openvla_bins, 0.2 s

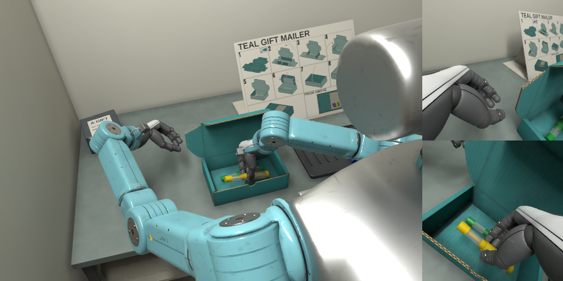R 102 95 1034, -2 87 49, -28 -48 83, 15, tips 15 31 124, 21 61 126, 4 62 125. L -99 12 1049, 76 48 44, 3 65 -76, 14, tips 15 -32 124, 21 -61 126, 4 -61 126. Base. Camera 1666, -7 -74 -67

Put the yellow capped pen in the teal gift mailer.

129 135 136 127 128 128 0 128 128 128 128 128 128 128 128 128 128 128 128 128 128 128 38 128 128 128 128 128 128 128 128 128 128 128 128
